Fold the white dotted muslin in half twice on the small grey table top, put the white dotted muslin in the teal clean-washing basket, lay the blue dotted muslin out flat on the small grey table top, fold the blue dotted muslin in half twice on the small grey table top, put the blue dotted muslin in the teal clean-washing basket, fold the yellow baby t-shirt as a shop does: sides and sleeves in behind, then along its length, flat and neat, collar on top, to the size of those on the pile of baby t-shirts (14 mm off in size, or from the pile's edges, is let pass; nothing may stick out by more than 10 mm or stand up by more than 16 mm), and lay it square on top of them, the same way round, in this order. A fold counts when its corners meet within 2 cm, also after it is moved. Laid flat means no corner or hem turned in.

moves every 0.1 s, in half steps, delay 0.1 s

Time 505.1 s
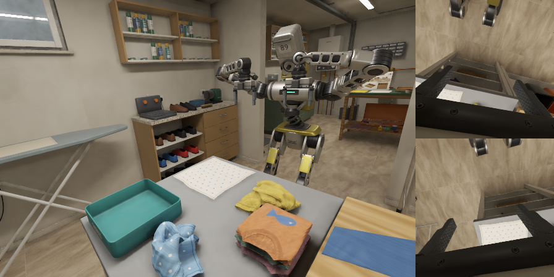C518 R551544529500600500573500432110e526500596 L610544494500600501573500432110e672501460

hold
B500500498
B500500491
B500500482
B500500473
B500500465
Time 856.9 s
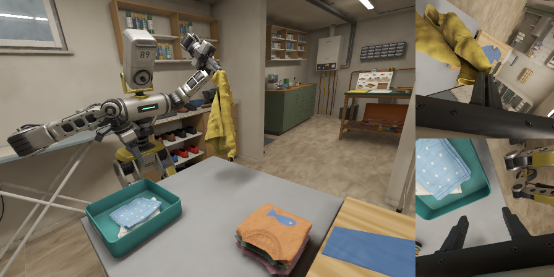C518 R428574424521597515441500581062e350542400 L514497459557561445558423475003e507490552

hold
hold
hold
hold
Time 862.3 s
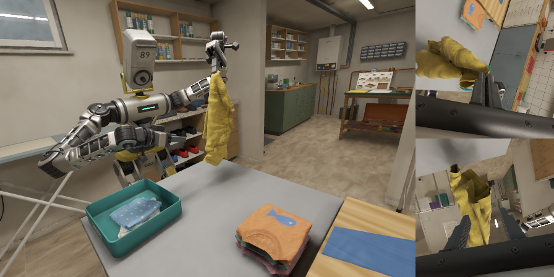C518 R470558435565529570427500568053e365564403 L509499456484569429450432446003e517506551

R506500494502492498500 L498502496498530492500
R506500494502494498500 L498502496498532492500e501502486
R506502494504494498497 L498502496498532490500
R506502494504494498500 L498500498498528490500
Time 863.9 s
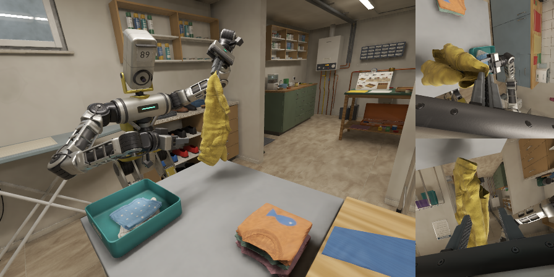C518 R472559432560525576421500561050e372566403 L508500455466569436427438472003e517508544

hold
R500500510500504500500
R501500520500510500500
R501500528500516500500 L500500500
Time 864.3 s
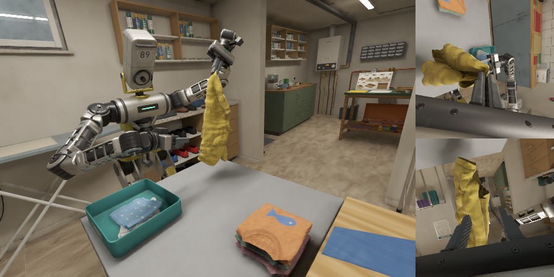C518 R472559434562525574423500564050e370566404 L508500455466569436427438472003e517508544

R501500534500518500497
R502502538500520500500
R500502540500522500500
R500500542500522500500
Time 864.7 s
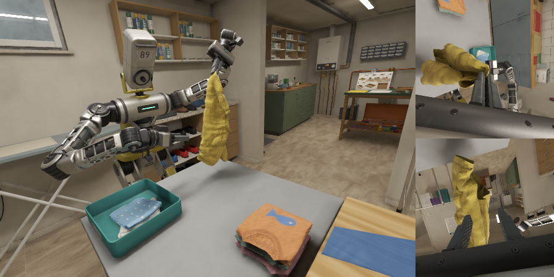C518 R473559442573525564434500575047e364566404 L508500455466569436427438472003e517508544

R502500542500522500500
R502500540500522500500
R500500536500520500500
R499500530500516500500
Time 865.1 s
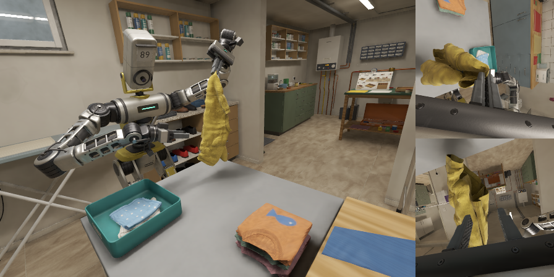C518 R473559451582525551447501585047e361562403 L508500455466569436427438472003e517508544

R501498522502512500500e502490496
R501498512e502492496
R500500504500502500500
hold
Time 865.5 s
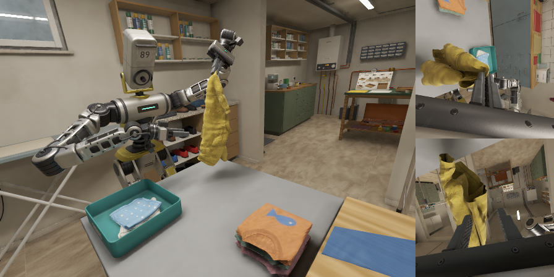C518 R473559454585524547452500587047e361561402 L508500455466569436427438472003e517508544

hold
R506502502500506500497
R514502503500514498495
R522502505502520496500
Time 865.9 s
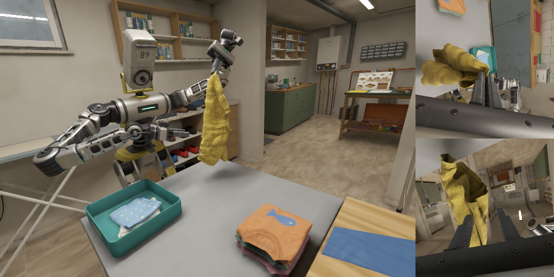C518 R475559454587524543456501590042e363563402 L508500455466569436427438472003e517508544

R526502505502526496500
R530500505502528496500
R530500503502526496496
R530502503502520496500
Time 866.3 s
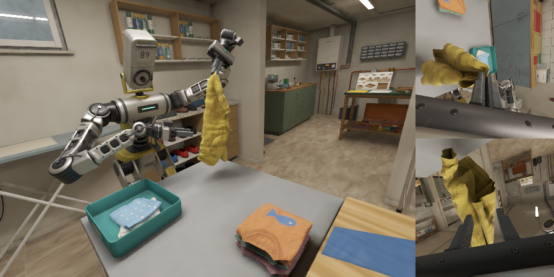C518 R481559455594521526473500596038e371575408 L508500455466569436427438472003e517508544

R530504505500512496500
R530504505500506498500
R530504507
R530504507
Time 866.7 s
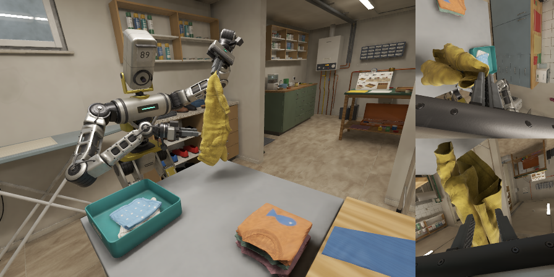C518 R487560456596519521479500598038e378580413 L508500455466569436427438472003e517508544

R530506507
R528506507
R526506507
R522506505
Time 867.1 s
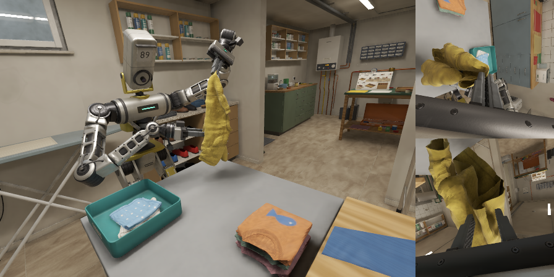C518 R494561458596519521479500598038e384582415 L508500455466569436427438472003e517508544

R516504503
hold
R502500502
hold
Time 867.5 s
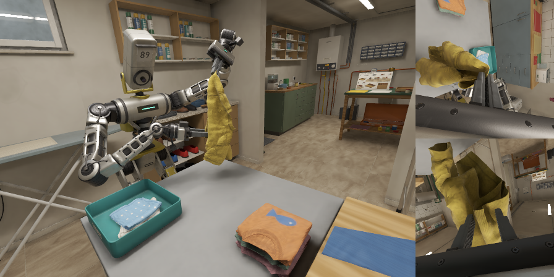C518 R496562458596519521479500598038e386582415 L508500455466569436427438472003e517508544

hold
hold
hold
hold
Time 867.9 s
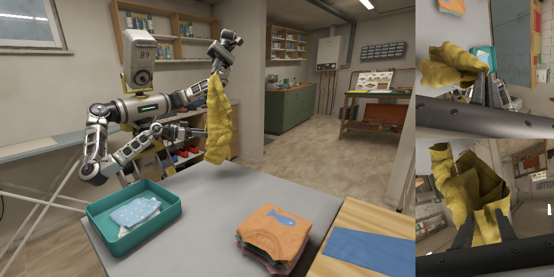C518 R496562458596519521479500598038e386582415 L508500455466569436427438472003e517508544

hold
hold
hold
hold
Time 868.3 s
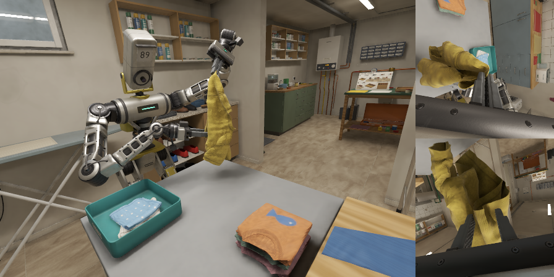C518 R496562458596519521479500598038e386582415 L508500455466569436427438472003e517508544

hold
hold
R502500500500506500500
R502500500500510500500
R504500502500516500500
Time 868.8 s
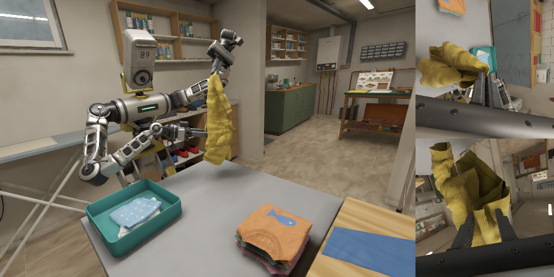C518 R496562458596519518481500598038e387584417 L508500455466569436427438472003e517508544

R504500502500520500500
R506500500500522500500
R506500498500522500497
R504500500500524500500
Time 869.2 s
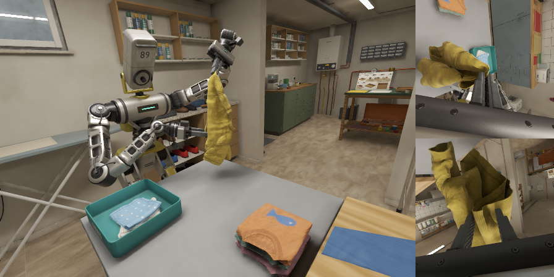C518 R497562458598519504496500600036e391590425 L508500455466569436427438472003e517508544

R502500500500524500500e524518535
R502500500500522500500
R504500498500520500500
R504500500500518500500
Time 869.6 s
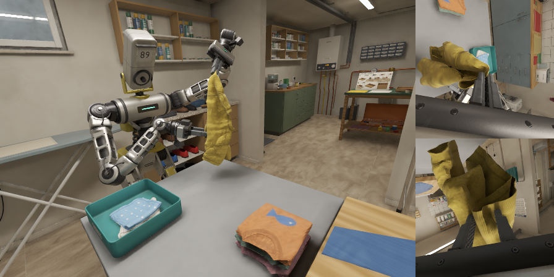C518 R498562458597519488513500599035e396593432 L508500455466569436427438472003e517508544

R502500500500514500497
R500500500500506500509
hold
R500500500500500500500
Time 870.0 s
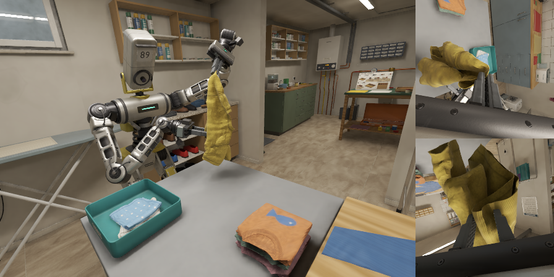C518 R498562458596519480520500598034e398594435 L508500455466569436427438472003e517508544

R500500500
hold
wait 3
R502500498500500500492
R502500498500500500490
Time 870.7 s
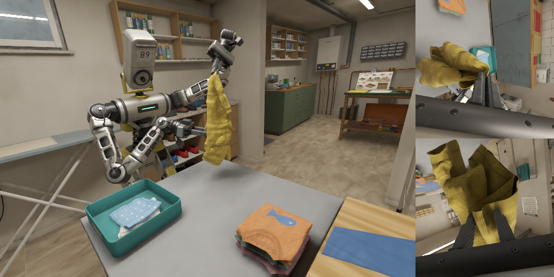C518 R498562458596519480521500598026e398594435 L508500455466569436427438472003e517508544

R504500496500500500497
R504502496500500500490
R504502498500500500490
R502500498
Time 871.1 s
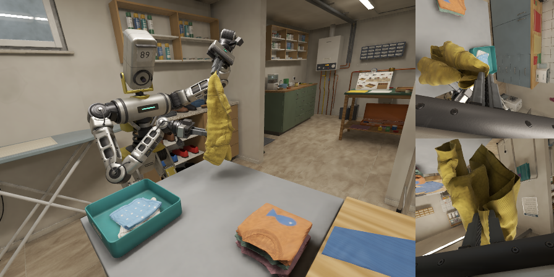C518 R499562457596519480521500598013e398594435 L508500455466569436427438472003e517508544

R502500498500500500497
R502500496
R502500498
hold
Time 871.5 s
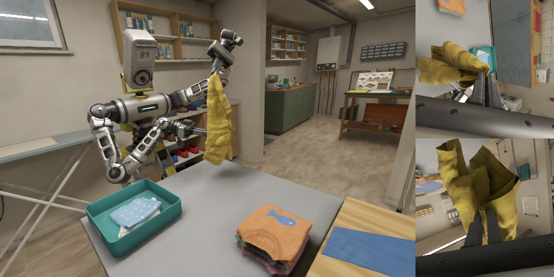C518 R499562457596519480521500598009e398594435 L508500455466569436427438472003e517508544

R500500500500500500497
hold
R500500498500500500495
hold
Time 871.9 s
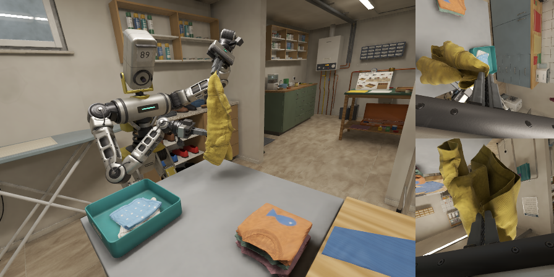C518 R499562457596519480521500598002e398594435 L508500455466569436427438472003e517508544

R500500498
hold
hold
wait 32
R492500500500498502500 L500500502502494500500
